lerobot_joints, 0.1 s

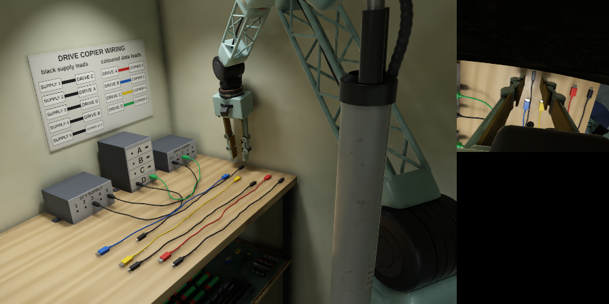R joints 9 39 93 -9 43 62, 865 -166 69, 6 -12 -99, -90 -44 0, 40. Torso joints 39. Base. Camera -292 537 613, 81 -46 -37, -51 -86 -5
{"j1.pos": 8.8, "j2.pos": 39.4, "j3.pos": 93.3, "j4.pos": -9.2, "j5.pos": 43.1, "j6.pos": 61.6, "grip.pos": 23, "t1.pos": 38.7, "forward.pos": 0.0, "left.pos": 0.0, "turn_left.pos": 0.0}

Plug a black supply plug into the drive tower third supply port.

{"j1.pos": 8.6, "j2.pos": 39.6, "j3.pos": 93.0, "j4.pos": -9.5, "j5.pos": 43.5, "j6.pos": 61.9, "grip.pos": 13, "t1.pos": 38.7, "forward.pos": 0.0, "left.pos": 0.0, "turn_left.pos": 0.0}
